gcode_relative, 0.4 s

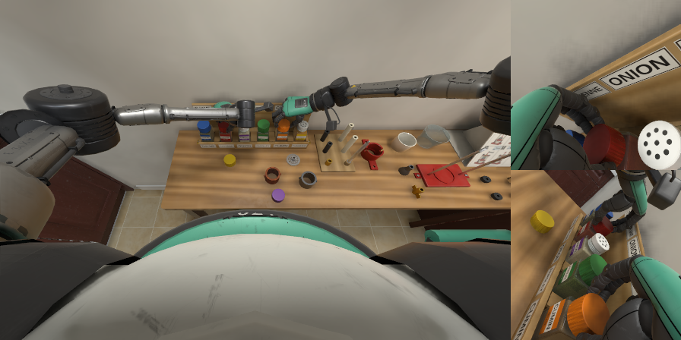R 521 -113 917, 18 20 -96, 5 98 21, 40, tips 14 19 124, 24 73 125, 7 74 125, -10 41 60, -21 39 55. L 520 117 920, 9 28 -96, -84 -49 -22, 39, tips 16 -19 124, 23 -73 125, 5 -74 125, -9 -40 61, -21 -40 55. Base. Head 0 63. Camera 69 -1 1433, 44 0 -90, 0 -100 0

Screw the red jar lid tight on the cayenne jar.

T1 G91 G1 X1.0 Y1.3 Z-0.4 A-0.1 B-0.3 C-42.7 S24.7
T1 M100 (ring) 0.1 0.9 -2.3
T1 M100 (little) -0.8 0.8 -2.3
T2 G91 G1 X0.0 Y0.9 Z-0.8 A0.6 B0.5 C-42.6 S24.7
T2 M100 (ring) 0.0 -0.9 -2.3
T2 M100 (little) -0.5 -0.9 -2.3
